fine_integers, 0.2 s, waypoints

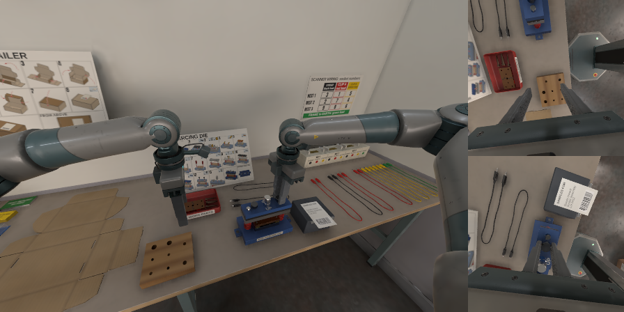R 519 -288 948, 0 0 -100, -99 -13 0, 24. L 498 50 999, 0 0 -100, -100 -5 0, 76. Base. Camera 143 -23 1377, 84 -20 -50, -24 -97 0
51910,-28779,94815,23643,-20661,-17,2446,49763,5041,99886,22783,-21610,-7,7649,0,0,0

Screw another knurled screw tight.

51915,-28862,94805,20743,-23569,-41,0,49737,5115,99847,22786,-21602,34,7649,-5,12,4
